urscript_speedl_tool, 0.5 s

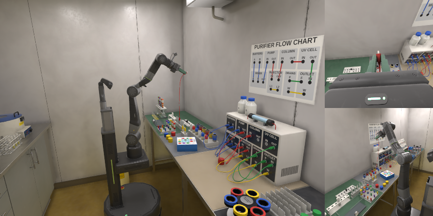R 178 89 1595, 82 53 23, 26 1 -96, 13. Base. Camera 683, -1 23 97, 100 4 0

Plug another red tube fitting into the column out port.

speedl(in_tool([-0.005, 0.082, -0.010, 0.00, -0.01, -0.01]), a=5)
rq_move(255)
set_base([0.000, 0.000, 0.000])
